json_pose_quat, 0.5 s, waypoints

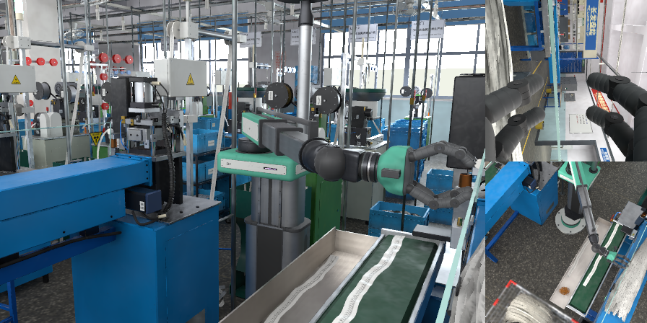R 730 815 1219, 0 100 0, 0 0 100, 40, tips 18 -28 147, 18 28 146, -18 28 146, -18 -30 146. Camera 1562 855 1374, -84 -51 -18, -52 86 1
{"arm": {"position": [0.730, 0.815, 1.219], "rotation": [0.000, -0.002, 0.708, 0.706], "gripper": 0.040, "thumb": [0.018, -0.028, 0.147], "index": [0.018, 0.028, 0.146], "middle": [-0.018, 0.028, 0.146], "ring": [-0.018, -0.030, 0.146]}}

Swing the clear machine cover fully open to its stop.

{"arm": {"position": [0.730, 0.809, 1.218], "rotation": [0.000, -0.002, 0.709, 0.705], "gripper": 0.052, "thumb": [0.018, -0.038, 0.147], "index": [0.018, 0.037, 0.146], "middle": [-0.018, 0.037, 0.146], "ring": [-0.018, -0.037, 0.147]}}
